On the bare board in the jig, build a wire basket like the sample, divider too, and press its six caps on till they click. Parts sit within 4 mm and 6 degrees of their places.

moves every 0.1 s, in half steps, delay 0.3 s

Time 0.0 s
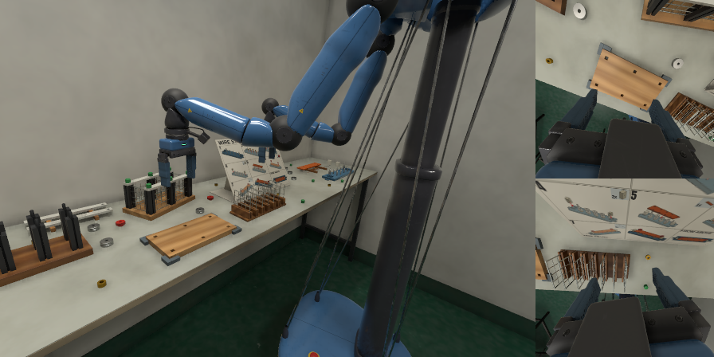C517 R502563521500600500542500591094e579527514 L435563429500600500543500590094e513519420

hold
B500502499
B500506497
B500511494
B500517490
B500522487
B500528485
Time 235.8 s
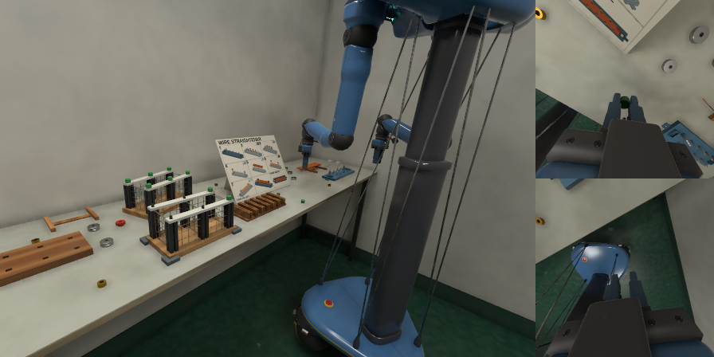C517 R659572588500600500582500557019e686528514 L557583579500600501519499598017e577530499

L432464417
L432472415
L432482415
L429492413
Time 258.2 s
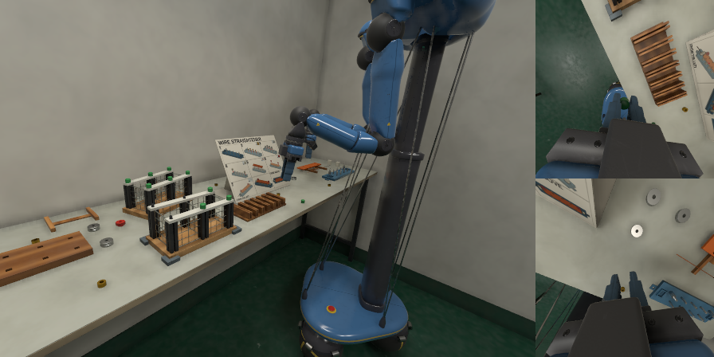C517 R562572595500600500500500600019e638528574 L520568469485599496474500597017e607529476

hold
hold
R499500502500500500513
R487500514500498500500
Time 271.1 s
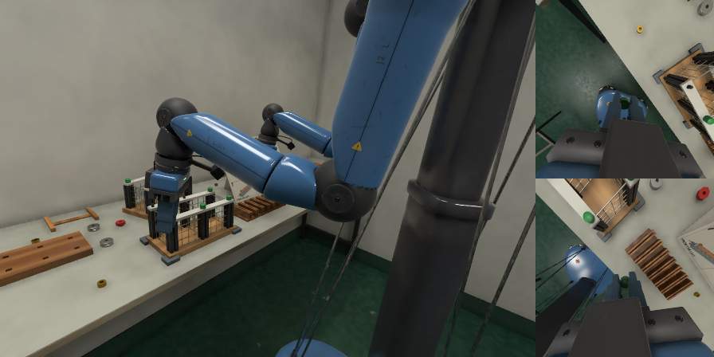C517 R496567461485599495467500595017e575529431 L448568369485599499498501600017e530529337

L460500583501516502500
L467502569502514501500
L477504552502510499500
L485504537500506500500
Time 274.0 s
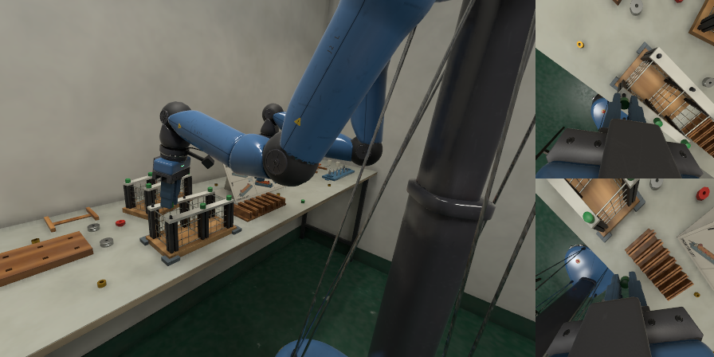C517 R496567461485599495467500595017e575529431 L437570401485599503519500598017e511522353

L501512502
L500520500
L502526499
L502526499
L500522500
L500518500
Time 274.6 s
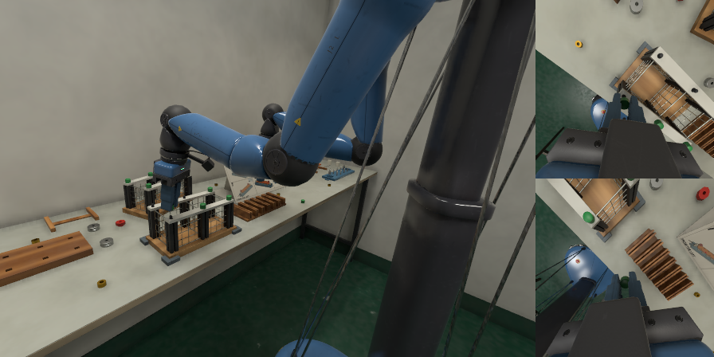C517 R496567461485599495467500595017e575529431 L437573402485599503519500598017e511522353

L500516500
L500512500
L502508499498500501500
L502508499
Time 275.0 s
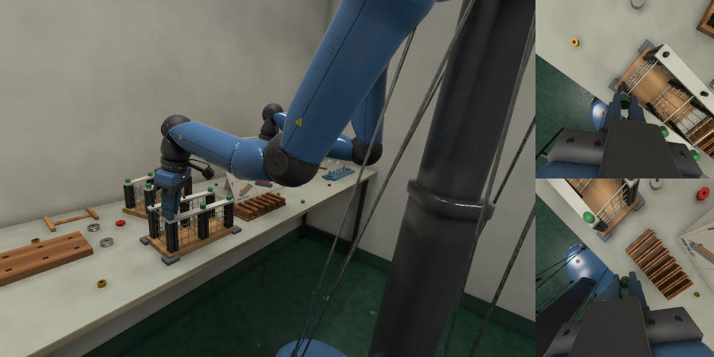C517 R496567461485599495467500595017e575529431 L438578401485599503519500598017e512522353

hold
L501506498
L501504498
L499500498
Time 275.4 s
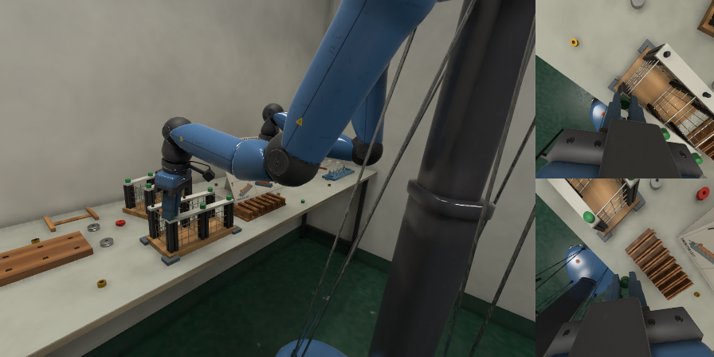C517 R496567461485599495467500595017e575529431 L438579402484599503519501598017e511522353

L499494498
L500492500
L500492500
hold
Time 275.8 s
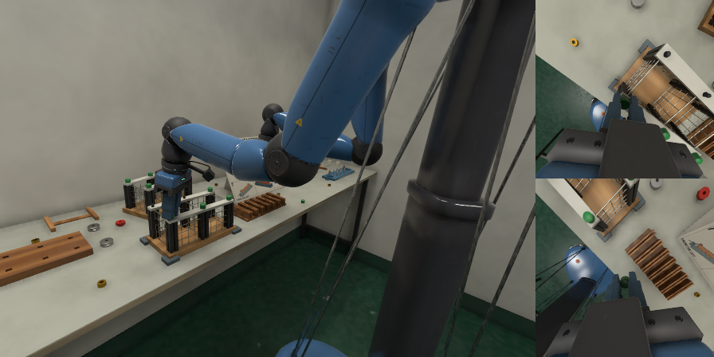C517 R496568461485599495467500595017e575529431 L438579402484599503519501598017e512522353

hold
hold
hold
hold
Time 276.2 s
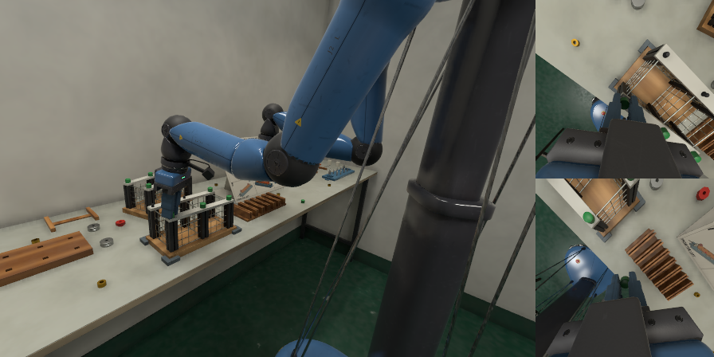C517 R496567461485599495467500595017e575529431 L438578402484599502519501598017e511522353

L502502499
L502504499
L500506500
L500506500500500500515
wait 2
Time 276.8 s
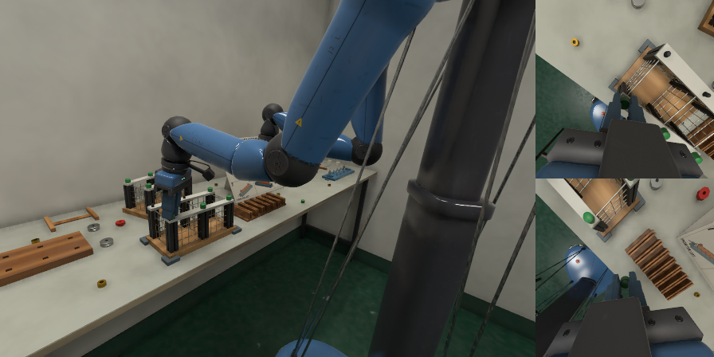C517 R496567461485599495467500595017e575529431 L438579401484599502519501598017e512522353

hold
hold
hold
hold
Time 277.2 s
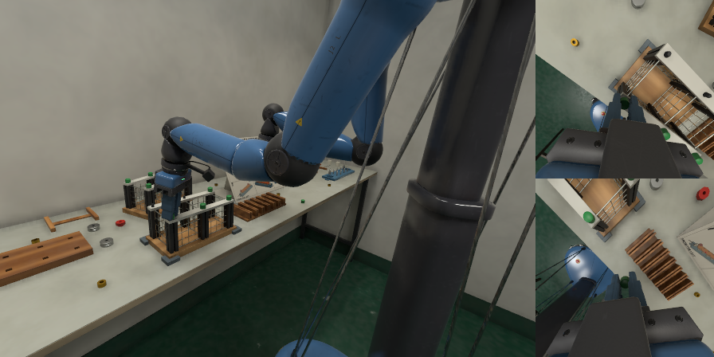C517 R496567461485599495467500595017e575529431 L438579401484599502519501598022e511522353

hold
hold
R481500493 L500492500
R460500484 L500482500
R433500474 L501470498
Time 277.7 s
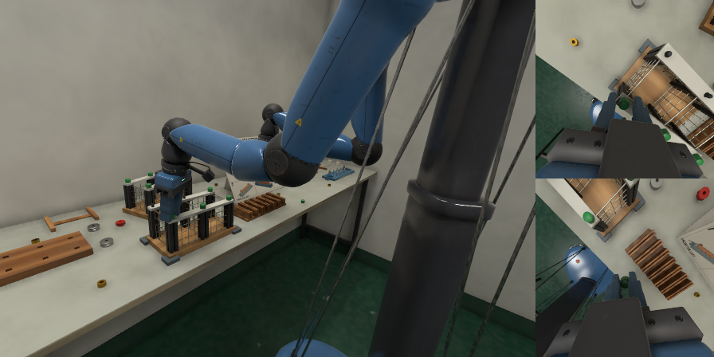C517 R496568461485599495467500595017e575529431 L438579402484599502519501598032e512522353

R410500466 L506464492499500498500
R398498461 L518466481501500496500
R398498461 L529474469500500492500
R398498461 L542482456497500490500
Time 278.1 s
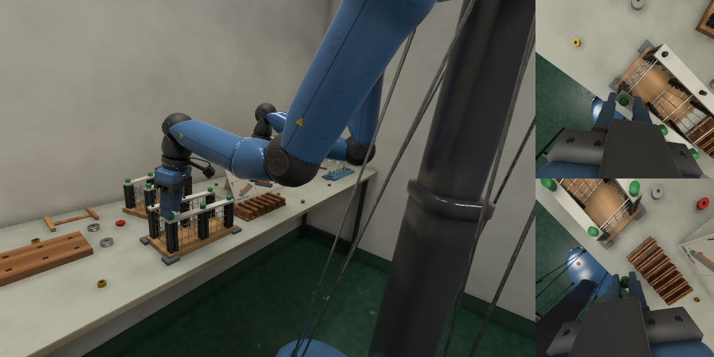C517 R487568458486599495467500595017e569530435 L438575401484599502519501598032e512522353

R398498459499498502500 L552490447497500488500
R400498460 L552496447497500488500
R403500462 L547500452497500488500
R413502467 L537502461497500490500
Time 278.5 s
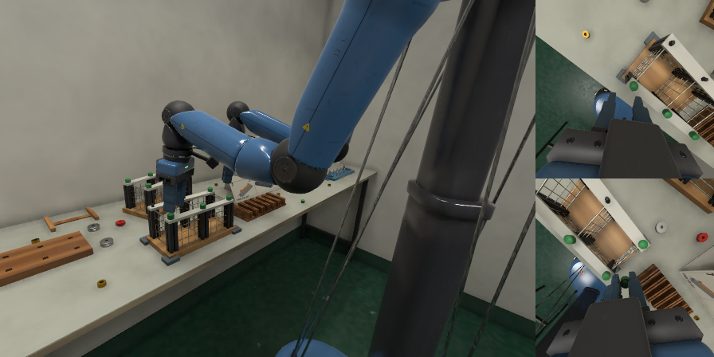C517 R468568451486599495467500595017e550529440 L443570396488599502519500598032e516525349

R426502472 L529500469498500492500
R445504480 L520500480498500494500
R461506486 L513500488499500496500
R479506491 L507500494
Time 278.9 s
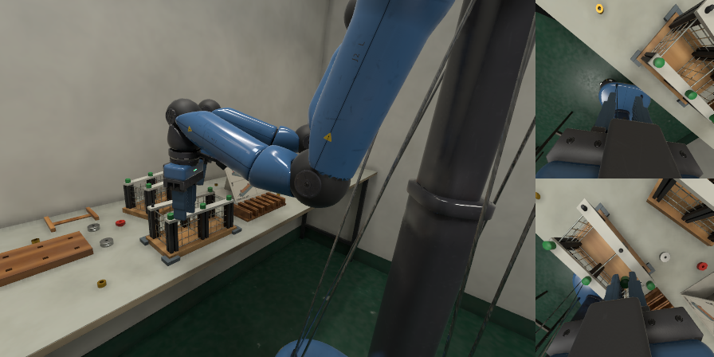C517 R444568441486599495466500594017e531525439 L454569384497600500519500598032e522527343

R493506496
R498506501
hold
R500502500
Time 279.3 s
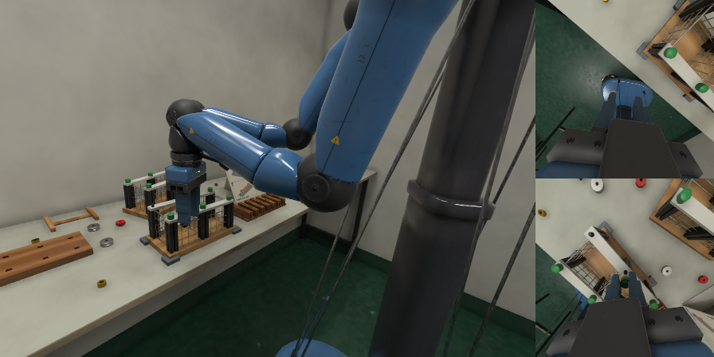C517 R435569437485599495466500594017e523522439 L457569381500600500519500598032e524528342

hold
hold
hold
hold
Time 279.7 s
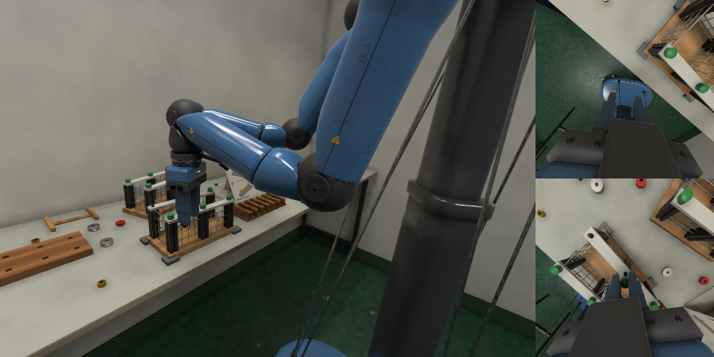C517 R434570437485599494466500594017e523522439 L457569381500600500519500598032e524528342

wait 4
R502498501
hold
hold
hold
R500504500
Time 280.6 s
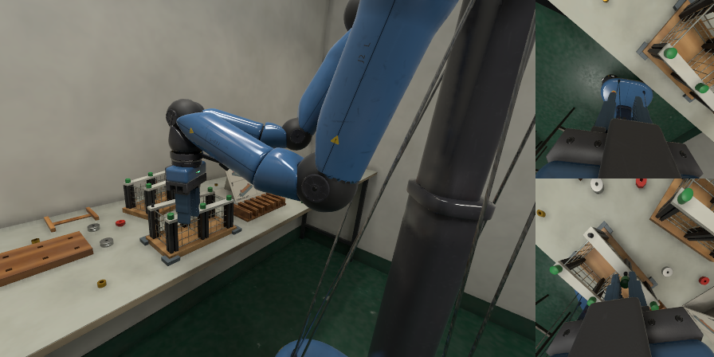C517 R434570437485599494466500594017e523522439 L457569381500600500519500598032e524528342

R500512500
R501520502
R501524502
R502524499
R502522499
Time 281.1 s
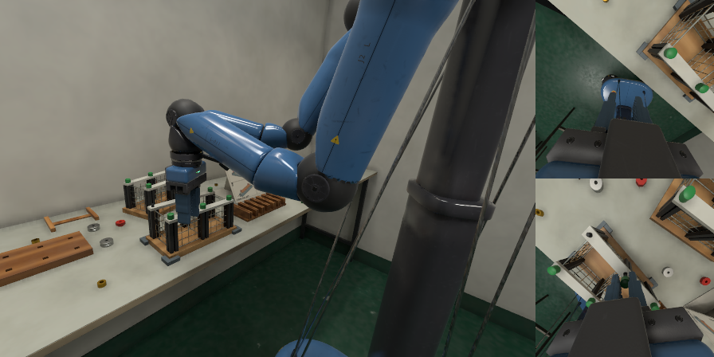C517 R435572438485599494466500594017e523522439 L457569381500600500519500598032e524528342

R500520500
R500518500
R500512500
R502508499
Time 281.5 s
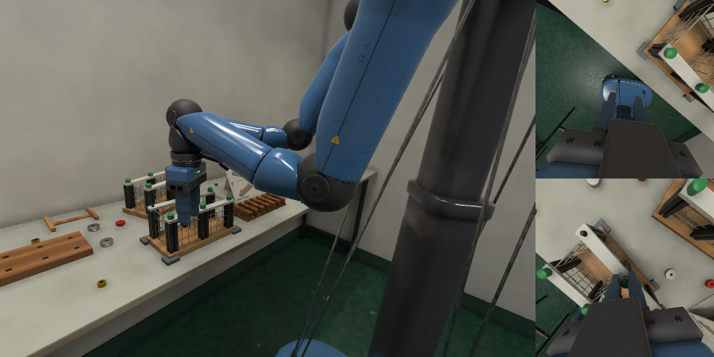C517 R435577438485599494466500594017e524522439 L457569381500600500519500598032e524528342

hold
R502506501501500498500
R502504501
R502502501
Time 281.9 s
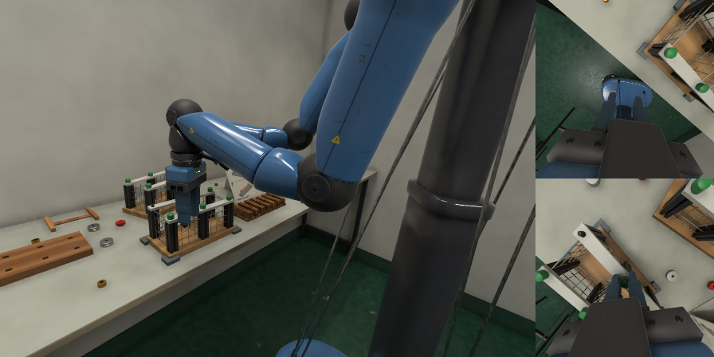C517 R434579438485599494466500594017e523522439 L457569381500600500519500598032e524528342

R502498501
R502492499
R500490500 L502498499
R500490500
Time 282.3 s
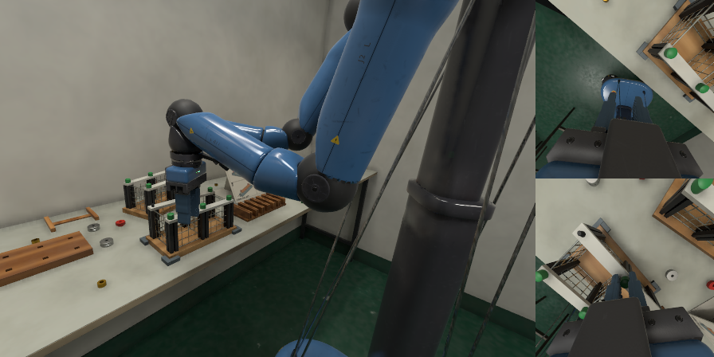C517 R434579438485599495466500594017e523522439 L457569381500600500519500598032e524528342

hold
hold
hold
hold
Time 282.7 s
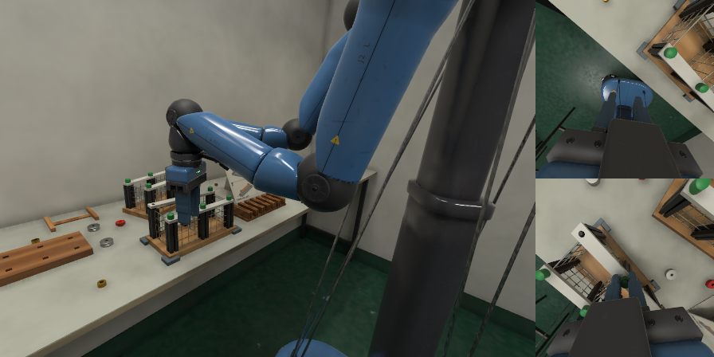C517 R435578438486599495466500594017e523522439 L457569381500600500519500598032e524528342

hold
R500502500
R500504500
R502506499
R502506499500500500515
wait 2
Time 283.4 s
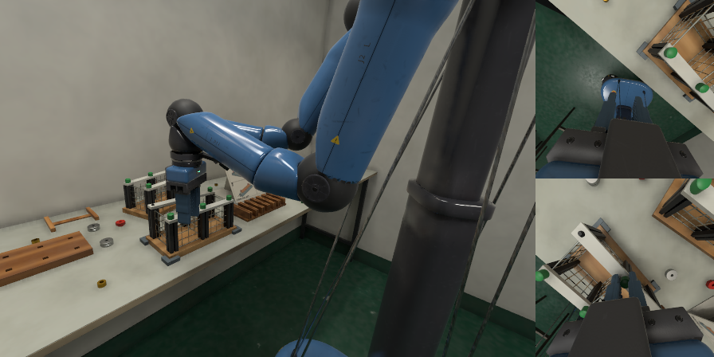C517 R434578438486599495467500594017e523522439 L457569381500600500519500598032e524528342

hold
hold
hold
hold
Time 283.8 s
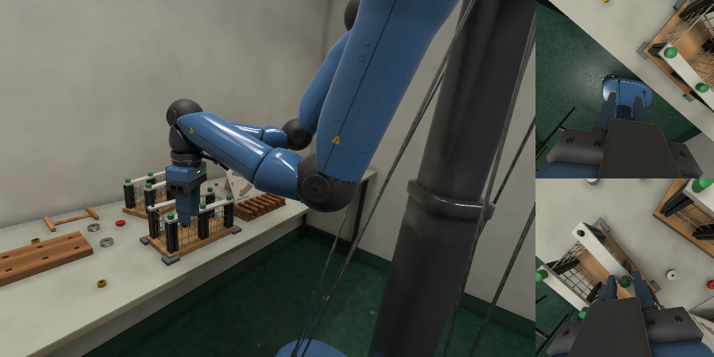C517 R435579438486599495466500594032e523522439 L457569381500600500519500598032e524528342

hold
R500490500
R501480502
R505468505
R512462507
R527464518499504498500
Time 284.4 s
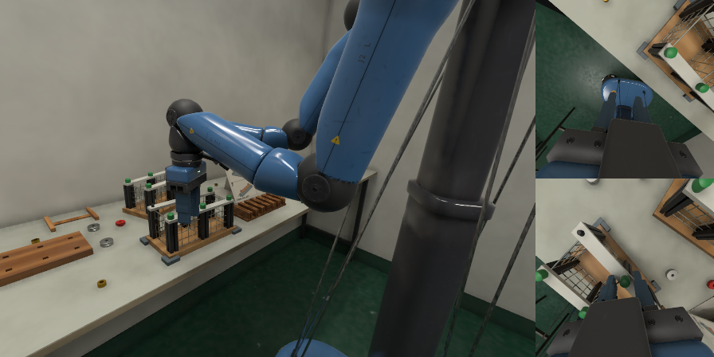C517 R435578438486599495466500594032e523522439 L457569381500600500519500598032e524528342

R545472529499506498500
R563484543499508498500
R578494554501510496500
R589498561501512496500
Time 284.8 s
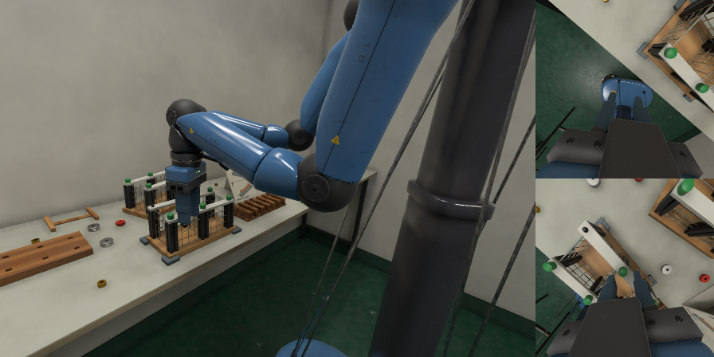C517 R438571440486599495468500595032e526523439 L457569381500600500519500598032e524528342

R592500565501512496500
R591500563501512496500
R591500563501512496500
R594502564501512496500
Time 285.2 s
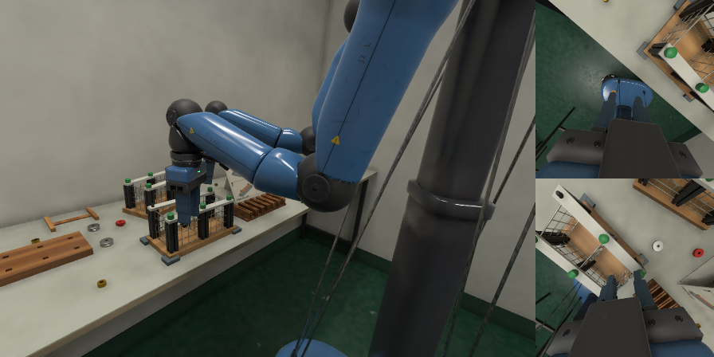C517 R451569449487599496474501596032e539527441 L457569381500600500519500598032e524528342

R594502564501512496500
R594500564500512494500
R591500563500512494500
R591502563501512496500
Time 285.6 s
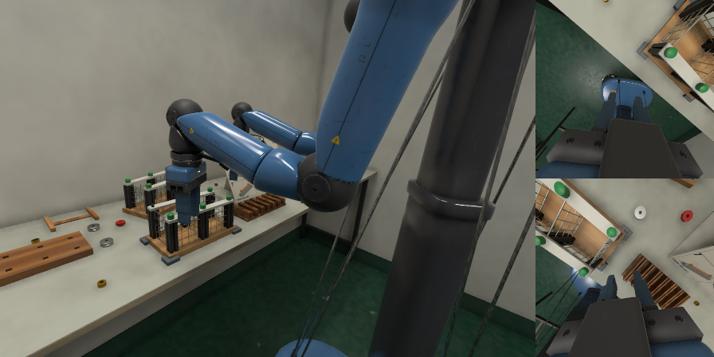C517 R474569465489599497484501599032e554530440 L457569381500600500519500598032e524528342

R592502565501512496500
R592506565501512496500
R589512563501512496500
R586524560500512494500
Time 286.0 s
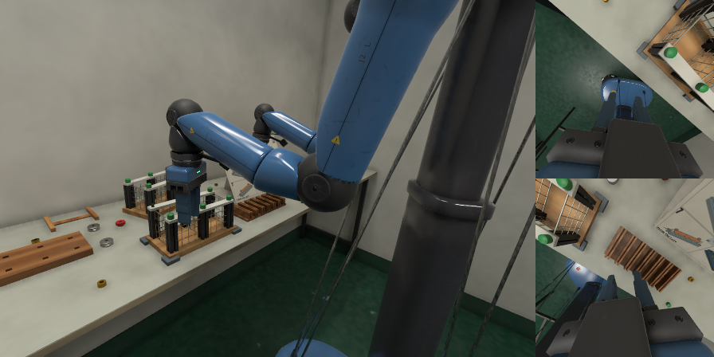C517 R492568477492600497492502600032e563530436 L457569381500600500519500598032e524528342

R584538558502512493500
R582550559503510495500
R580558557503510495500
R579562555503510495500
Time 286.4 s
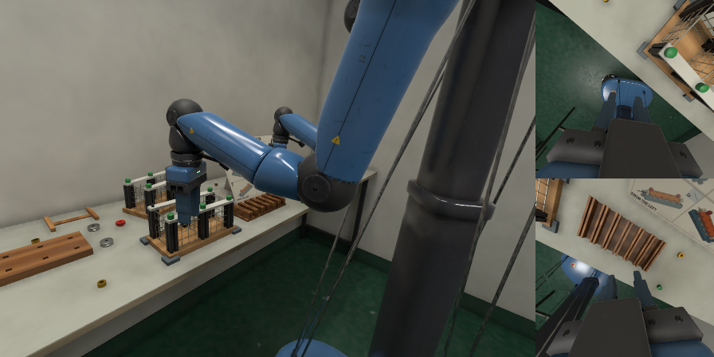C517 R514571493495600498502503600032e565530432 L457569381500600500519500598032e524528342

R578562554503510495500
R574558553503510495500
R569554550503510495500
R554542539
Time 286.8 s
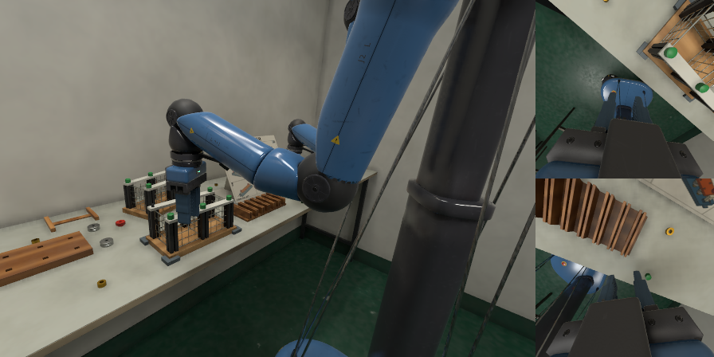C517 R532583505497600499510502599032e564530432 L457569381500600500519500598032e524528342

R536528526501504498500
R516512512
R505502505
R500500500
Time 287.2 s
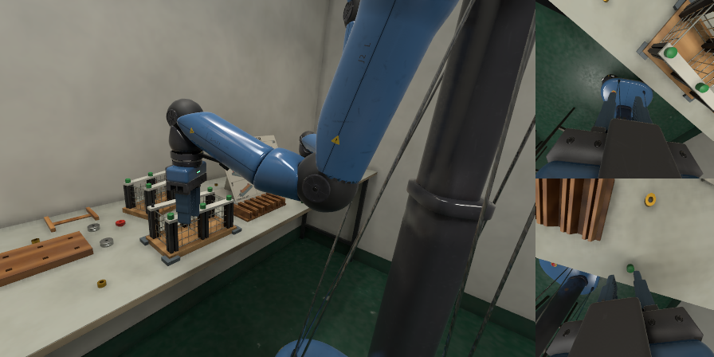C517 R545594514499600500516501599032e561530436 L457569381500600500519500598032e524528342

hold
hold
hold
R500506500
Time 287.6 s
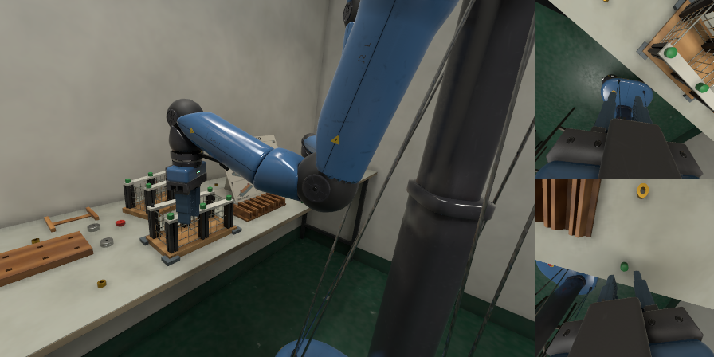C517 R549596517500600500518500598032e561530438 L457569381500600500519500598032e524528342

R500512500
R498520501
R498528501
R498534501
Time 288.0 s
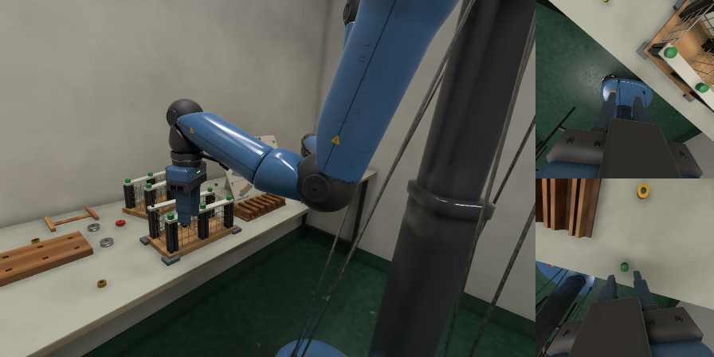C517 R548597516500600500518500598032e561530438 L457569381500600500519500598032e524528342

R498532501
R500528500
R500524500
R500518500
